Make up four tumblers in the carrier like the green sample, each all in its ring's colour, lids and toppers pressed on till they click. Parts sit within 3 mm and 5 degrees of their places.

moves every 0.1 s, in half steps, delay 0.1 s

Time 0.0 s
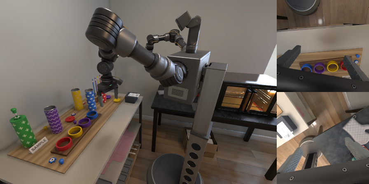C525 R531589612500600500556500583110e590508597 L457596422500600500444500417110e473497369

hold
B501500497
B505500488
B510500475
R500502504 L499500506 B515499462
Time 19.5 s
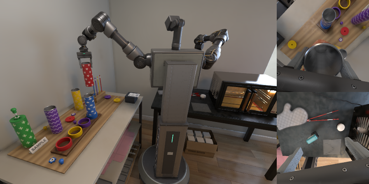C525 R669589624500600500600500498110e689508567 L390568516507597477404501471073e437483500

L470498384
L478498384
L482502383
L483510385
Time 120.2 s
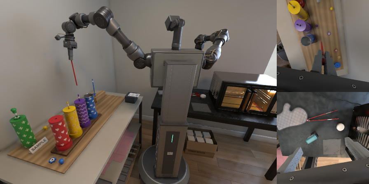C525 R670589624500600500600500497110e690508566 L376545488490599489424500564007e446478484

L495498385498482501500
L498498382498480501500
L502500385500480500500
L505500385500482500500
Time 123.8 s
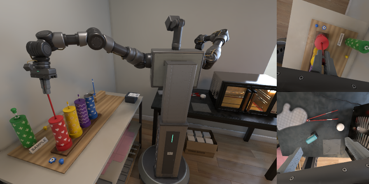C525 R670589624500600500600500497110e690508566 L382574401496599485403500523007e438508452

L500618500
L500612500
L499606503
L498586501
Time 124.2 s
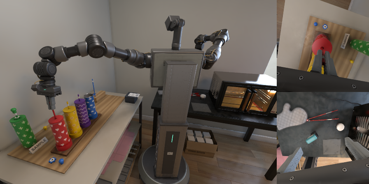C525 R670589624500600500600500497110e690508566 L382598400496599485403500522007e440517443

L500558500
L500532500
L501516502
L501506502
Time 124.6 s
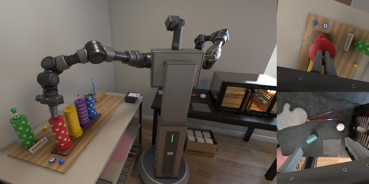C525 R670589624500600500600500497110e690508566 L382609401496599484403500523007e440525440

L502502499
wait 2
L500500500
L500500500500500500513
hold
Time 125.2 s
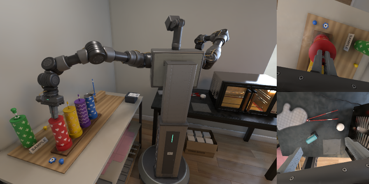C525 R670589624500600500600500497110e690508566 L382610401496599484403500523007e440526440

hold
hold
L500486500
L500464500
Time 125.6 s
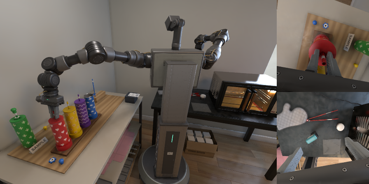C525 R670589624500600500600500497110e690508566 L382610401496599485403500523020e440526440

L499440503500500500540
L499424510500502500540
L492432529499508503540
L483458559499514503540
